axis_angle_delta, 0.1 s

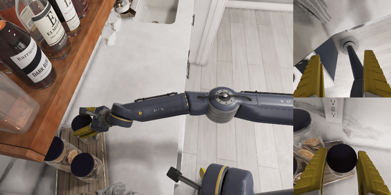R 913 204 162, 76 36 -54, 42 -91 0, 83. L 391 216 296, 0 0 -100, 15 -99 0, 110. Camera 482 297 894, 31 -40 -86, -84 -54 -5

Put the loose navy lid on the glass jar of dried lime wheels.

right position: 0.0 0.0 -0.6; rotation: -0.60 -0.48 -0.64 0.1; gripper: 9.7
left position: 0.0 0.0 0.0
